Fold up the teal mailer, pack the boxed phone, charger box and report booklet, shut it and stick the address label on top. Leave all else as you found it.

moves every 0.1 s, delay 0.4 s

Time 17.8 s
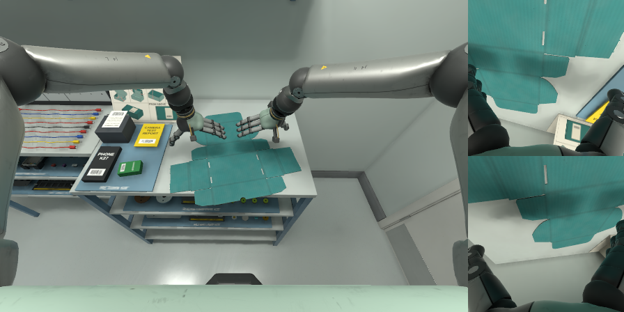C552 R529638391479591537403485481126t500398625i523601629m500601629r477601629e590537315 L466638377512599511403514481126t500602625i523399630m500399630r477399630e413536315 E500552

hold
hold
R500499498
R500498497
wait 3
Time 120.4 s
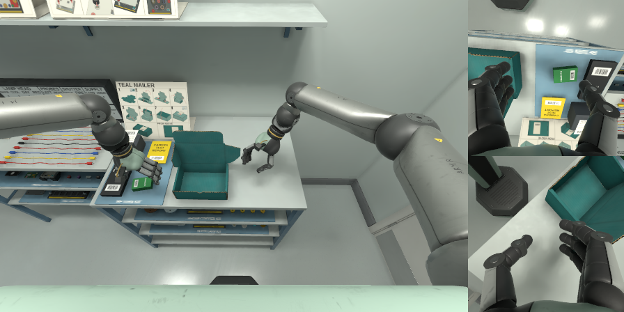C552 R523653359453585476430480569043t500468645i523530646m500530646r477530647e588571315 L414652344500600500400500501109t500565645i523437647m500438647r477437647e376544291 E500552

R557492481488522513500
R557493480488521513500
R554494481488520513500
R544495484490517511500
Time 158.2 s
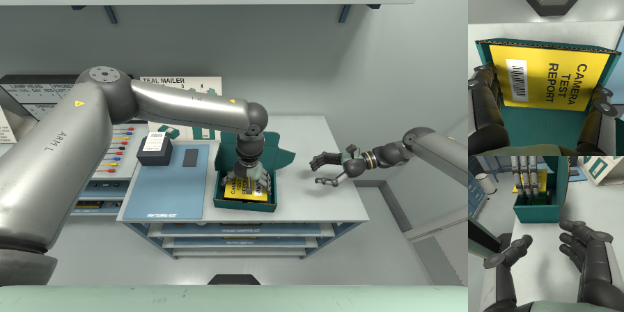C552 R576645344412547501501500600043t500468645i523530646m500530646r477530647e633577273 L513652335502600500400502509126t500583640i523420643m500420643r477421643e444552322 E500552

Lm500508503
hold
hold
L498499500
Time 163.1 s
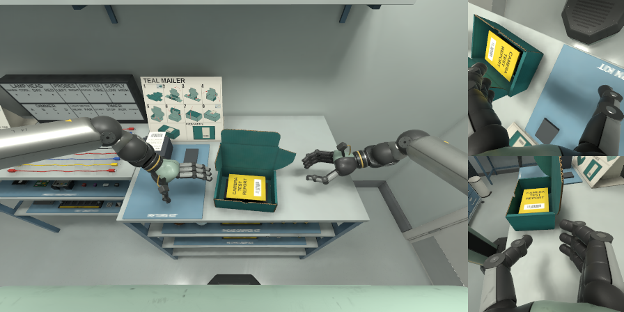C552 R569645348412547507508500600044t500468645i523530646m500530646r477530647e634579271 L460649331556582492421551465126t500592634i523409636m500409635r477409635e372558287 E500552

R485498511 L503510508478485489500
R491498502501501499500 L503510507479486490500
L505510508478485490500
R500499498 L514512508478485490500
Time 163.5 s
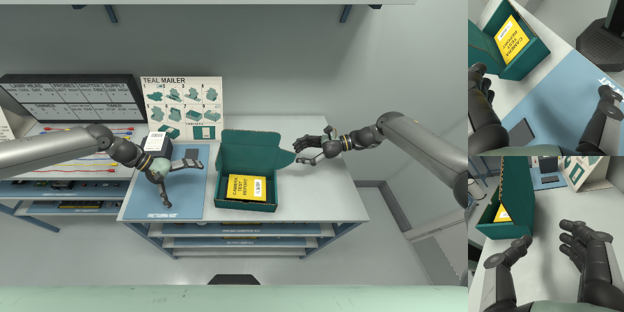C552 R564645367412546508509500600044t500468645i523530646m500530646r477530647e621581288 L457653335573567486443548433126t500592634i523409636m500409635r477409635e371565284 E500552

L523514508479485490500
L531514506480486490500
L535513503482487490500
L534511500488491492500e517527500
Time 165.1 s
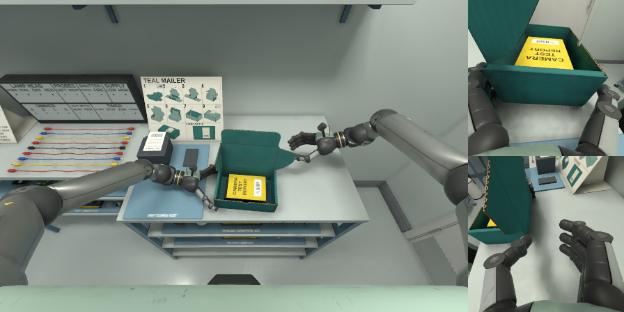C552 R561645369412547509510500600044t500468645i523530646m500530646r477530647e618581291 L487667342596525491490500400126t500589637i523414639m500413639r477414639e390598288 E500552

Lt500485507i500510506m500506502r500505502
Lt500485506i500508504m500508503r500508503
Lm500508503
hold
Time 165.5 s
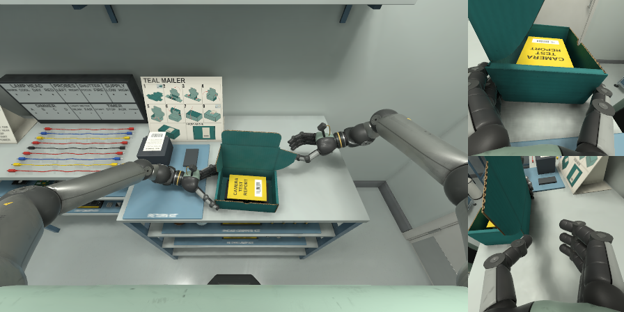C552 R561645369412547509510500600044t500468645i523530646m500530646r477530647e618581291 L487667341596525491490500400126t500584640i523415640m500418642r477419643e390598288 E500552

Lt500487506
Lr500507503
hold
hold
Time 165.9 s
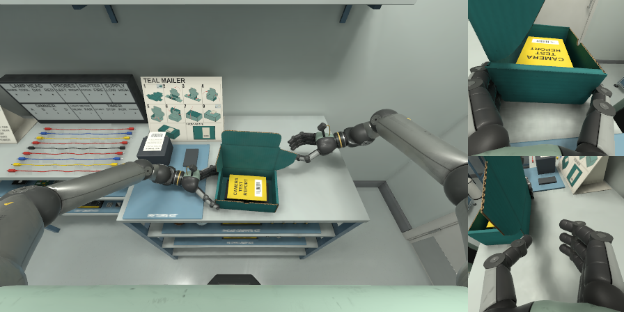C552 R561645369412547509510500600044t500468645i523530646m500530646r477530647e618581291 L487667341597525491491500400126t500583641i523417641m500419642r477420643e390598288 E500552

hold
L501499499
hold
L501499499
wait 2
R488504493500499500500
R477508487 Lt500488506i500505503m500507504r500508504
R480506479
R490502473
R494502470
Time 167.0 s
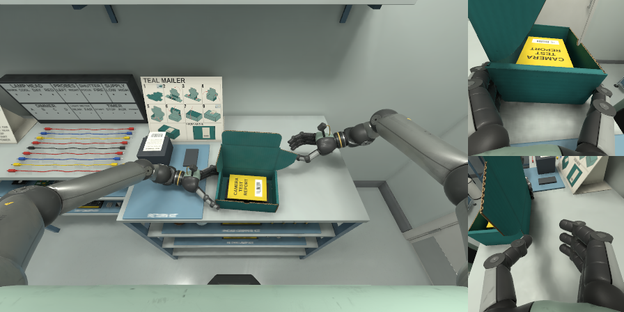C552 R560645369412547508509500600044t500468645i523530646m500530646r477530647e618581291 L487667341597525491490500400126t500583641i523418641m500419642r477420643e391598288 E500552

R493502469
R488501472
R483498478t500497500 Li500503501m500507502r500507502
R478492487
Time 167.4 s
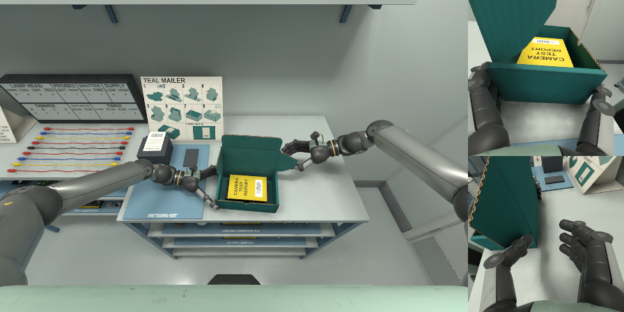C552 R553648360412547508509500600043t500469645i523530646m500530646r477530647e623586284 L487667341596525491490500400126t500584640i523418641m500419643r477421644e391598288 E500552

R476486495t500494501
R477482501502500501500t500494501e498499505
R480479506506500500500t500494501
R482480506514500499500
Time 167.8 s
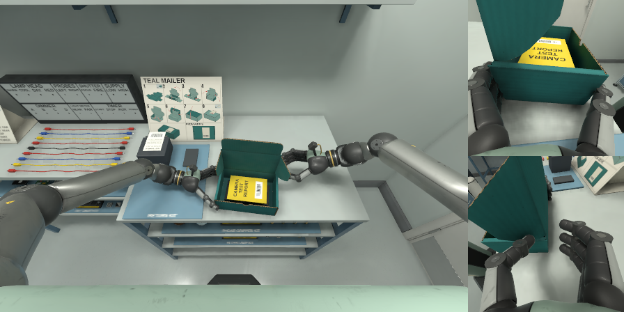C552 R548648350412548508509500600040t500472644i523530646m500530646r477530647e628588274 L487667341596525489489501401126t500585640i523419642m500421643r477422644e391598289 E500552

R483483505521500499500
R486488504525500498500
R488491505527501498500t500501500
R490495506528501499500t500502500 Lt500488505m500507503r500508504
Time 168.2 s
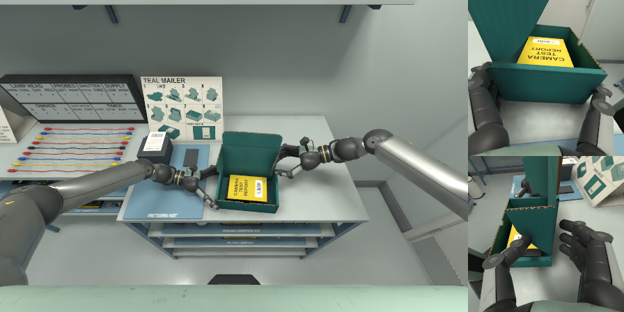C552 R539641352412547510508493599046t500466645i523530646m500530646r477530647e628588274 L487667341596525490490500401126t500584640i523418641m500420643r477421643e391598289 E500552

R491498505528500499500t500503500
R493499505528500498500t500503500
R495499506526501498500t500503500
R497499503517501499500t500504499i500498500m500498500r500498500 Li500504502r500510504
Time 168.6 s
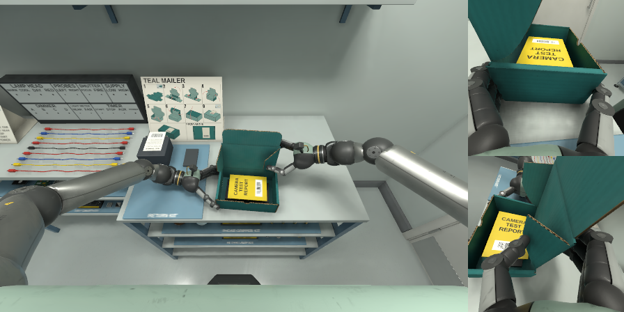C552 R534636354414543527507456590047t500465645i523530646m500530646r477530647e630589269 L487667342597525491491500400126t500583641i523418641m500420642r477421643e391598289 E500552

Rt500506499i500496500m500497500r500497500
hold
Ri500497500 Lm500508504
hold
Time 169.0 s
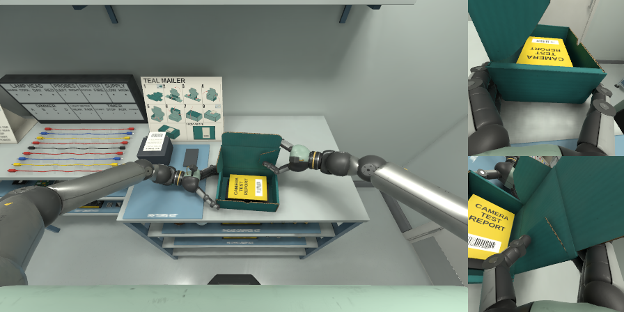C552 R531636357415531542505426567046t500466645i523530646m500530646r477530647e631592264 L487667342597525492491500400126t500582641i523418641m500420642r477420643e390598288 E500552

R499499500499501500500
R502500498490501500500t500504499i500499500m500501500
R504500496479500501500t500503499r500501500
R507500495474500502500t500503500i500499500m500499500r500499500e499491514
R508501494474500502500t500502500m500499500e499491515 Lt500491504m500509504r500510504
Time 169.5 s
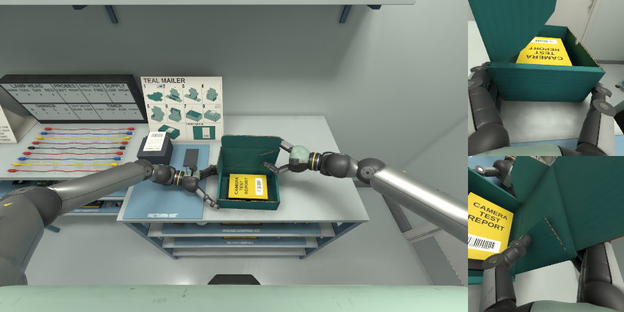C552 R531636357415530542505424565043t500466645i523528646m500527646r477527647e631593263 L487667342597525492492500400126t500582641i523418641m500420643r477421643e390598288 E500552

R511504494473500502500t500501500
R514507494474500502500t500501500
R517511494480500501500i500499500
R520514494486499501500t500499500i500503500m500504500r500504500
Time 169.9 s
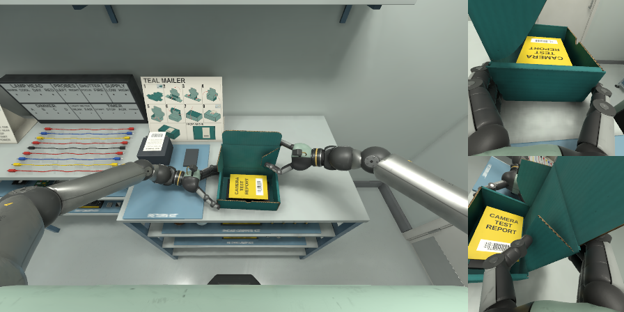C552 R533636356414540532507448585041t500469645i523528646m500527646r477527647e631590266 L487667342597525492491500400126t500582641i523418641m500420643r477421643e391598288 E500552

R524514497489499501500
R527513498490500500500m500503500
R531509495489500501500i500501500
R533507488490500502500t500498500i500502500m500502500r500502500
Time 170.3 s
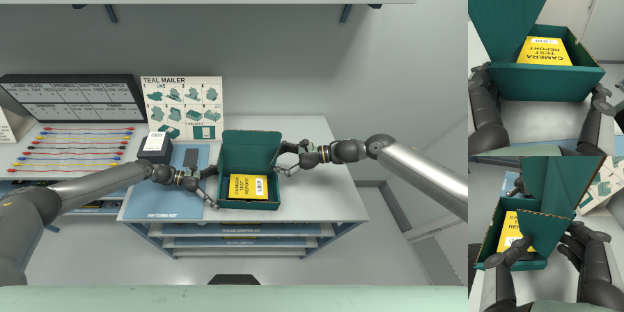C552 R540640353413546517509480598039t500469645i523527646m500527646r477526647e630588270 L487667342597525492491500400126t500582641i523418641m500420643r477421644e390598288 E500552

R526513476494499504500t500495500i500505500m500505500r500505500
R516521465498499507500t500491500i500508500m500509500r500508500
R502528466500500509500t500489500i500511500m500511500r500511500
R492531474501500509500t500487500i500512500m500512500r500512500
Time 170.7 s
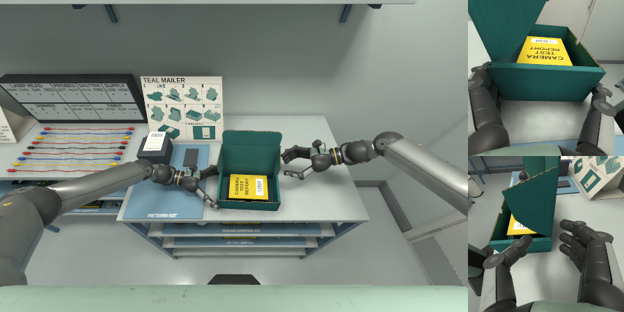C552 R553645351412546510509496600043t500469645i523530646m500530646r477530647e630586272 L487667342597525491491500400126t500583641i523418642m500421643r477421644e390598288 E500552

R489526484501500507500t500487500i500512500m500512500r500512500
R490517492501500505500t500487500i500512500m500512500r500512500
R494508497t500487500i500512500m500512500r500512500
Rt500487500i500512500m500512500r500513500
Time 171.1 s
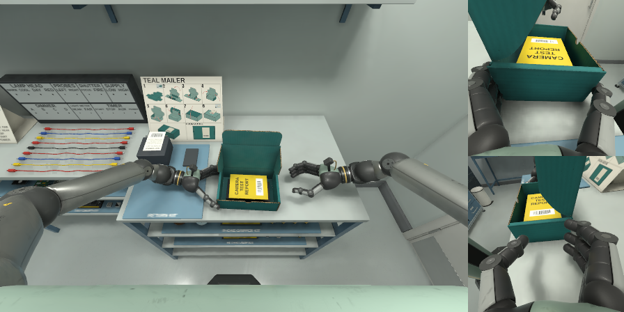C552 R557655339407537508508500600060t500461645i523539646m500539647r477538647e632588265 L487667342597525492491500400126t500583641i523419642m500421643r477422644e390598288 E500552

Rt500486500i500512500m500512500r500512500
Rt500485500i500512500m500512500r500512500
Rt500487500i500512500m500512500r500512500
Rt500487500i500510500m500512500r500510500
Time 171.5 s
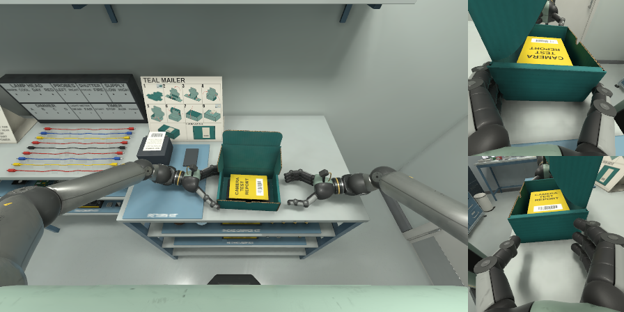C552 R555662336405530508508500600088t500447645i523553647m500553647r477552647e629594264 L487667342597525491491500400126t500583640i523419642m500421643r477422644e390598288 E500552

Rt500489498i500512498m500511498r500511498 Li500502501
R500499500t500490497i500511496m500511496r500511496
Rt500488494i500512494m500511494r500512494
R499499499t500487492i500512492m500512492r500512492
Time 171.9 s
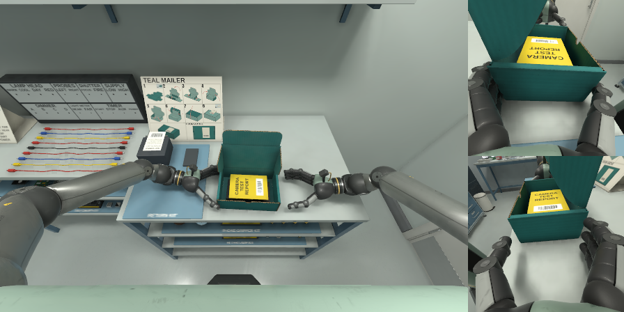C552 R555662336405531508508500600119t500431645i523567647m500568647r477568647e629594265 L487667342597525491491500400126t500583640i523419642m500421643r477422644e390598288 E500552

Rt500486491i500512492m500512492r500512492
hold
Rr500506496
hold
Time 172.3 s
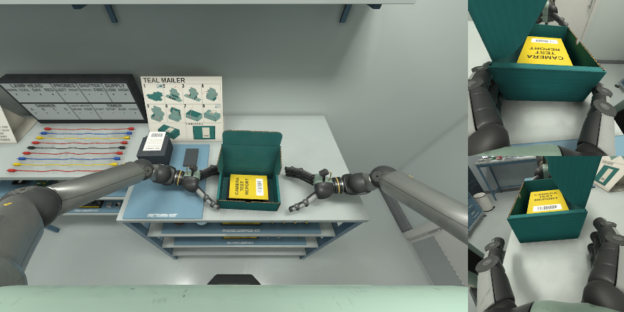C552 R555662336405531508508500600126t500419642i523580643m500581643r477580643e629594265 L487667342597525491491500400126t500583640i523419642m500421643r477422644e390598288 E500552

hold
R486503503500499502500 Lt500495503i500501501m500504502r500505502
R474508506500498505500 L499499499t500499500i500500501m500500501r500500501
R471508506500498505500 Lt500501500i500499500m500499500r500499500
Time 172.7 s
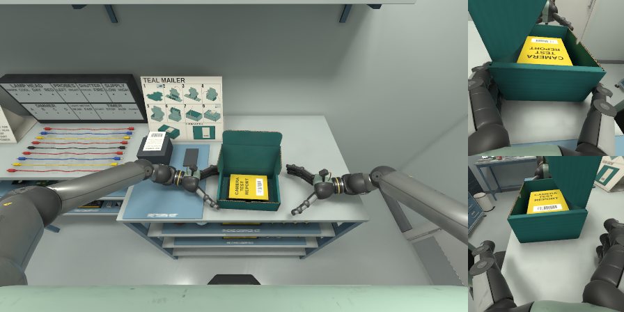C552 R555662336405531508508500600126t500408635i523590636m500590636r477590636e629594265 L487667342597525491491500400126t500583640i523419642m500421643r477422644e390598288 E500552

R475506503 L497499499t500501499i500499499m500499499r500499499
R482504500500500501500 L490496499
R490502499t500505503i500498501m500498501r500498501 L483492499t500501499i500498498m500499498r500499498
R495500499t500508506i500495504m500494504r500495504 L479491500t500505497i500494496m500494496r500493496
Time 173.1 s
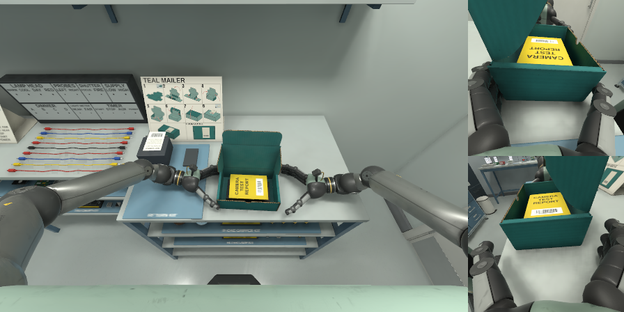C552 R547664338404526506506500600126t500407634i523590636m500590636r477591635e625597268 L487667342597525491491500400126t500584640i523418642m500420643r477421644e390598288 E500552

R498499499t500511507i500492506m500491506r500491506 L480491501t500498502i500500501m500500501r500500501
Rt500512508i500489508m500489508r500489508 L486490506500499502500t500493504i500505503m500505503r500504503
Rt500503502i500488507m500489507r500488507 L493489511500499505500t500489507i500510507m500511506r500510506
Ri500499500m500489506r500489506 L497488513500499507500t500487505i500512506m500512504r500512504
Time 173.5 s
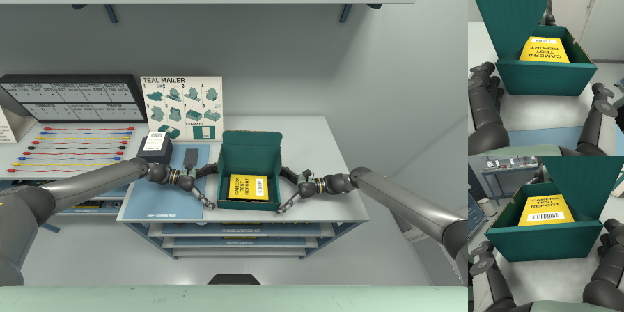C552 R541666339403524505506500600126t500409635i523590636m500590636r477590636e621601270 L482665342596525491491501400126t500585639i523417641m500419642r477421643e388597288 E500552

Rt500506503i500497501m500499500r500501499 L497488513501499507500t500488503i500511504m500511503r500512502
Rt500514507i500496502m500499500r500501499 L496488513501499507500t500489501i500512502m500509501r500511500e499484510
Rt500519508i500493503m500498500r500499499 L496488513501499507500t500496501i500510501m500509501r500510500
Rm500495502r500496501 L496488514501499507500t500501500i500510500m500510500r500510500
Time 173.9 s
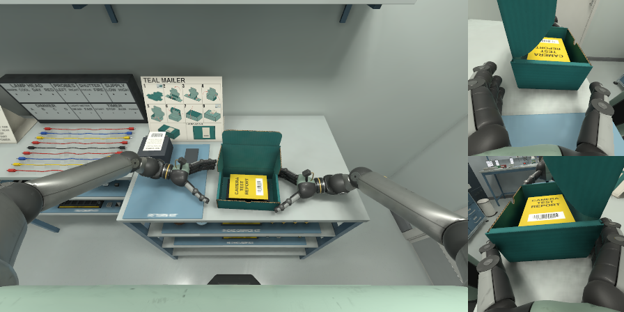C552 R541666339403525506506500600126t500415640i523583642m500581643r477580643e621601270 L477661346595529492492500400126t500580643i523420644m500423645r477424645e385592287 E500552

Ri500490504m500492503r500493503 L497489514500499507500t500501500i500510500m500511500r500511500
R499499500501500500500i500490505m500491504r500492504 L499489511500499506500t500496500i500511500m500511500r500512500
Rt500513506 L500490508501500504500t500491500i500511500m500511500r500512500
Rr500493503 L502490504501500502500t500489500i500512500m500511500r500512500
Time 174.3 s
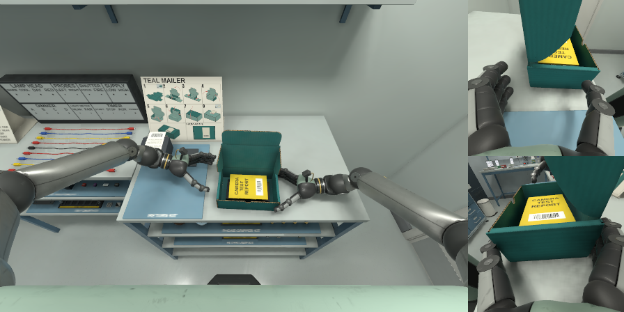C552 R541666339403524505506501600126t500418641i523583641m500582642r477581642e621602270 L475656352592540494494500400116t500569645i523434647m500435647r477438647e384586291 E500552

L505490500500500501500t500488500i500511500m500512500r500512500
L506491499t500489499i500512500m500512500r500512500
L507491499t500489499i500512500m500512500r500512500
L507492498t500489499i500512500m500512500r500510500
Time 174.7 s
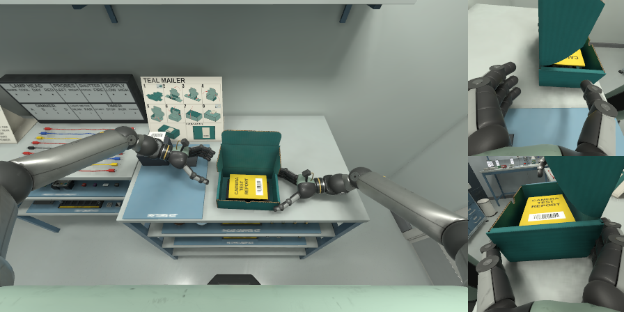C552 R541666339403524505506500600126t500418641i523583641m500581642r477580643e621601270 L475652357588546495494501400099t500566646i523447647m500448647r477451647e384582293 E500552

L506492498t500489500i500511500m500505500r500505500
L504494499t500488500i500505500m500505500r500504500
L502496499t500488500i500504500m500504500
Lt500489500
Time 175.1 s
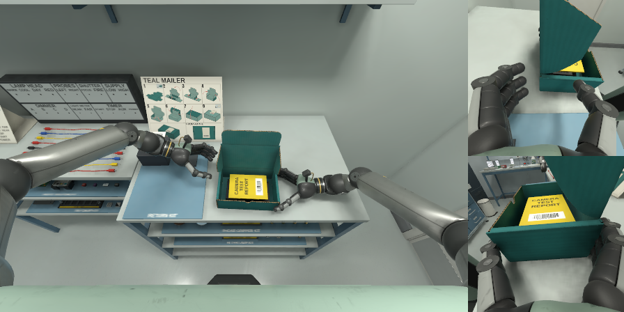C552 R541666339403524505506500600126t500418641i523582642m500581642r477580643e621601270 L478648357588547495494500400074t500553645i523461647m500462647r477465647e384581294 E500552

Lt500489500i500502500
Lt500497500i500503500m500503500r500502500
Li500501500m500501500r500501500
L502499498501500500500t500498500r500500499
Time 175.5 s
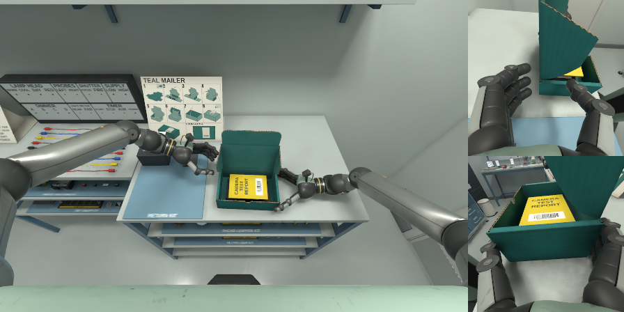C552 R541666339403524505506500600126t500418641i523582642m500581642r477580643e621602270 L480646357588547495494500400055t500541645i523468647m500468647r477469647e384580294 E500552

L511497496505499500500t500497500i500501500m500501500r500501500
L519493495508499500500t500491498i500504499m500504499r500503499
L522488496503500500500t500498500i500499500m500499500r500499501
L521484499t500498500i500499500r500499500
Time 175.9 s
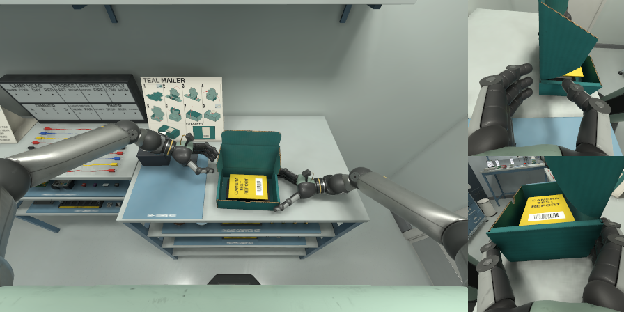C552 R541666339403524505506500600126t500418641i523582642m500581642r477580643e621602270 L480646357588547495494500400047t500536645i523470647m500471647r477471647e384580294 E500552

L520482501507500499500
L517484502518500499500
L515487502525500499500e493501492
Rt500514506i500492504m500493503 L512491503527500498500e494503492
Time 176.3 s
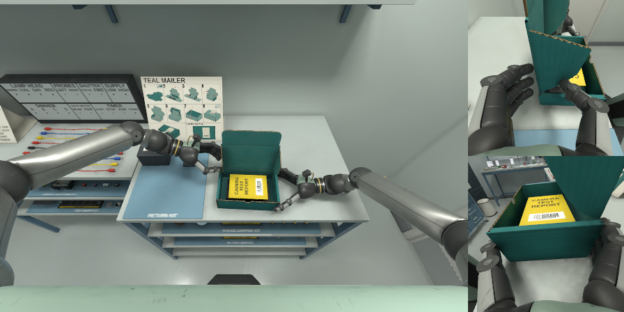C552 R541666339403524505506500600126t500418641i523582642m500581642r477580643e621602270 L488643356588547498495506400041t500531644i523472646m500472646r477471646e384582293 E500552

L511495503528500498500e496507492
L509498504529500498500e497509492
L507498505529500498500
L506499505527500498500
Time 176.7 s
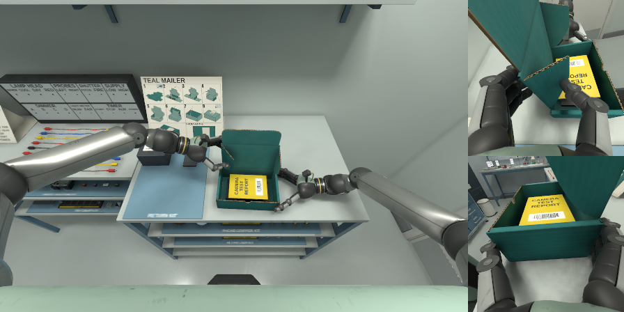C552 R541666339403524506506500600126t500418641i523582642m500581642r477580643e621602270 L495637357589545511495533406044t500532645i523470647m500470647r477470646e383582292 E500552

L504500503517499499500
L501500501507499500500
Ri500491504r500492503
hold
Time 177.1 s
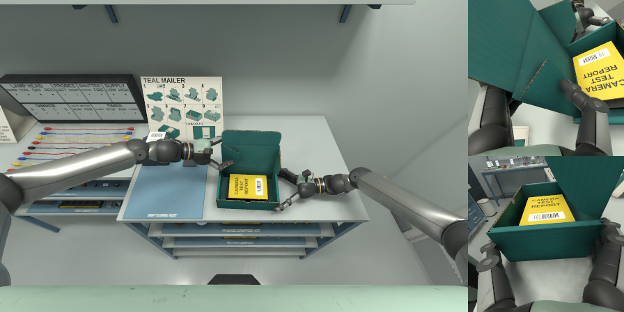C552 R541666339403524506506500600126t500418641i523583642m500581642r477580643e621602270 L498635360590534528496570428044t500532645i523470647m500470647r477470646e381585289 E500552

hold
L500498500500500500500i500501500
L499488500500506499500
L498476501501512498500t500498500
L498470501502515497500t500497500
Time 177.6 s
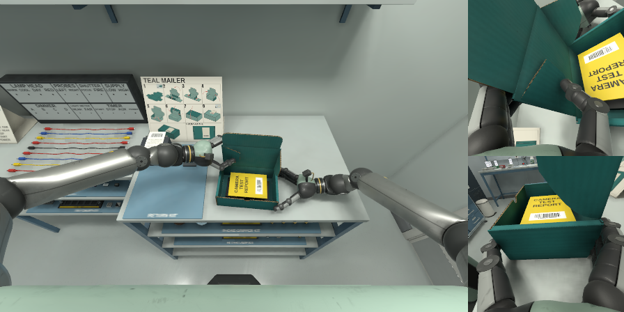C552 R541666339403524507507500600126t500418641i523583642m500581642r477580642e621602270 L499635361590530531497576435045t500533645i523469647m500470647r477470646e381587287 E500552

R499499498500499500500 L497471499503515498500
L498478496511513500500t500496500
L500486494520510501500
L501492493526509502500e499490503
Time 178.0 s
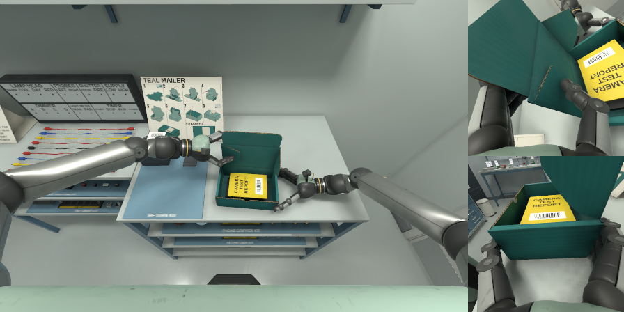C552 R541666339403524506506500600126t500418641i523582642m500581642r477580642e621602270 L498629361594528521491577437046t500533645i523470647m500470647r477470646e381584289 E500552

L501495492528508502500t500495499e498489503
L500499491529508502500e498493501
Rt500514505i500490504m500491504r500493504 L500504491528508503500t500495499i500502499
Ri500491504 L500507491529508503500i500503499
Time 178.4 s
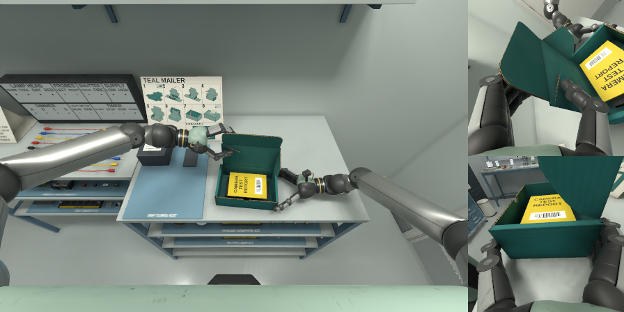C552 R541666339403524506506500600126t500419642i523582642m500580643r477579643e621602270 L498622359596526509481588456046t500534646i523469647m500470647r477470646e381579292 E500552

Rt500511504i500492504m500492504r500493504 L500511491529508503500t500495499i500504499
Rt500509501i500492502m500493502r500493502 L500515491528508503500i500505499
Rt500501499i500496501m500497501r500498501 L500516492528507502500i500507499
Rt500494497i500500499m500501499r500502499 L500519492528507502500t500494498i500508499
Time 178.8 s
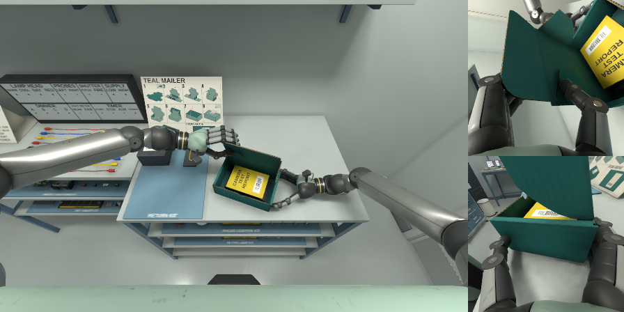C552 R541666339403524506506500600122t500433648i523572646m500572646r477573646e621602270 L499623355596526509474597499045t500533645i523467647m500470647r477470646e380576292 E500552

Rt500494497i500500499m500502499r500503499 L500522492527507503500i500509499
Rt500495498i500499500 L500523493527507503500i500510499
Rt500490497i500502500m500504499r500504499 L498521493526507503500t500495499i500504500m500501500e505503504
Rm500504499r500504499 L492510489518504502500t500493499m500503500r500502500e497497498
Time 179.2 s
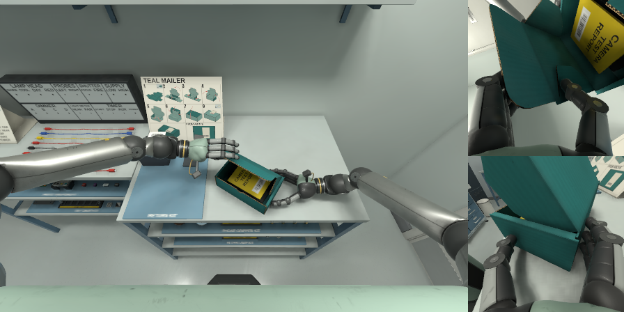C552 R541666339403524506506500600109t500440649i523568648m500567648r477566649e621602270 L499629352596525509473588540045t500533645i523465646m500470647r477470646e380577292 E500552

Rt500492498 L493500491t500489498i500506500m500506499r500505500
Rm500501500 L496497496t500486497i500509499m500507499r500507499
Ri500498501m500499500 Lt500488497i500508499m500505499r500505499
L499499499500500500500t500494498i500507499m500500499r500500499
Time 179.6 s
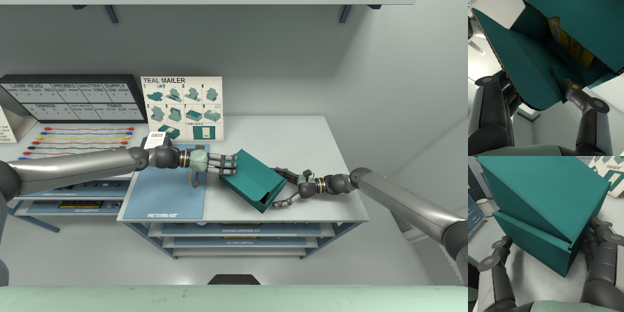C552 R541666339403524506506500600122t500432646i523574646m500572647r477570648e621601270 L498639349596526508476568570045t500533645i523465646m500470647r477470646e382579293 E500552

L486495494t500498499i500506499m500497500r500497500
Ri500498501 L468490487502500500500t500499500i500505500
L462485489502500500500t500499500i500502500m500500501r500500501
L467483497499500501500i500499500m500502500r500502500
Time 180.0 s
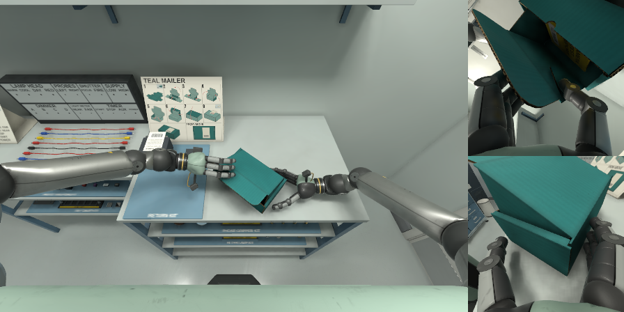C552 R541666339403524505506500600126t500426645i523574646m500573646r477572647e621602271 L496639347596526509476566571035t500529645i523462647m500477646r477476646e380578291 E500552

L481478512494499503500t500498500i500499500m500502500r500502500
Ri500501499 L495471527488498504500t500499499i500499500m500500499r500500499
L506467534485498505500i500499500m500499500r500499500
L512467534485498506500t500501499i500498500m500498500r500498500e518480529
